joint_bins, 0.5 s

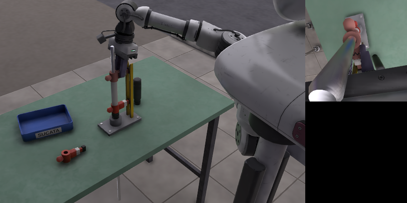R joints 36 98 -80 81 -75 95 -50, 808 87 231, -3 17 -99, 99 14 -1, 17. Torso joints 559. Base. Camera -148 583 871, 68 -45 -58, -54 -84 3

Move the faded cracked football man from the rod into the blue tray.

123 141 137 115 137 140 126 28 128 128 128 128
